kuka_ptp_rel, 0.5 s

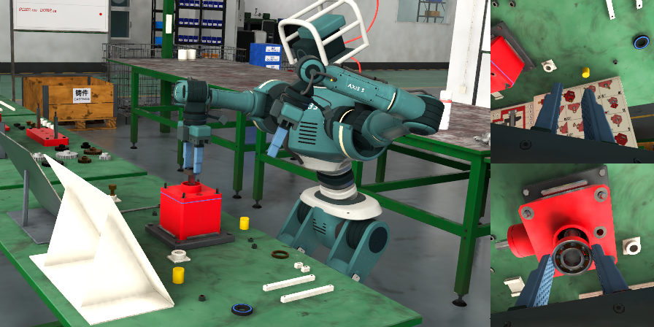R joints 98 10 -84 78 -85 98 -111, 487 1 207, 1 0 -100, 1 100 0, 46. L joints 137 67 -114 98 113 -87 -6, 464 334 320, 28 -22 -94, 60 80 -1, 24. Torso joints 349. Base. Camera 1423 1582 654, -56 -80 -23, -82 56 6

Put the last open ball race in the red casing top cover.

R: PTP_REL {A1 -1.14, A2 0.12, A3 -0.70, A4 0.58, A5 -0.86, A6 -1.14, A7 0.26}
R: GRIP(35.8)
